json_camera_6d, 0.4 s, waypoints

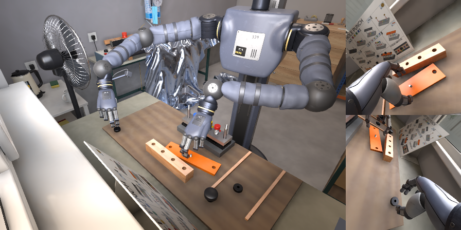R -248 25 896, 1 82 57, 25 55 -80, 37, tips 15 21 124, 24 73 125, 7 73 125, -10 41 66, -21 39 59. L 67 118 758, 0 83 56, 57 -46 68, 64, tips 15 -8 124, 24 -86 125, 6 -87 125, -10 -41 66, -22 -39 60. Base. Camera 596, -1 -82 -57
{"right": {"position": [-0.248, 0.025, 0.896], "rotation": [0.967, -0.150, 0.205, 0.254, 0.548, -0.797], "gripper": 0.037, "thumb": [0.015, 0.021, 0.124], "index": [0.024, 0.073, 0.125], "middle": [0.007, 0.073, 0.125], "ring": [-0.010, 0.041, 0.066], "little": [-0.021, 0.039, 0.059]}, "left": {"position": [0.067, 0.118, 0.758], "rotation": [-0.820, -0.318, 0.476, 0.572, -0.456, 0.682], "gripper": 0.064, "thumb": [0.015, -0.008, 0.124], "index": [0.024, -0.086, 0.125], "middle": [0.006, -0.087, 0.125], "ring": [-0.010, -0.041, 0.066], "little": [-0.022, -0.039, 0.060]}, "base": [0.000, 0.000, 0.000]}

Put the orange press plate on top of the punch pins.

{"right": {"position": [-0.249, 0.025, 0.896], "rotation": [0.971, -0.142, 0.192, 0.239, 0.551, -0.799], "gripper": 0.036, "thumb": [0.015, 0.021, 0.124], "index": [0.023, 0.073, 0.125], "middle": [0.007, 0.073, 0.125], "ring": [-0.010, 0.041, 0.066], "little": [-0.021, 0.039, 0.059]}, "left": {"position": [0.067, 0.128, 0.765], "rotation": [-0.817, -0.321, 0.479, 0.577, -0.457, 0.677], "gripper": 0.066, "thumb": [0.015, -0.006, 0.124], "index": [0.024, -0.087, 0.125], "middle": [0.006, -0.088, 0.125], "ring": [-0.010, -0.041, 0.065], "little": [-0.021, -0.039, 0.060]}, "base": [0.000, 0.000, 0.001]}
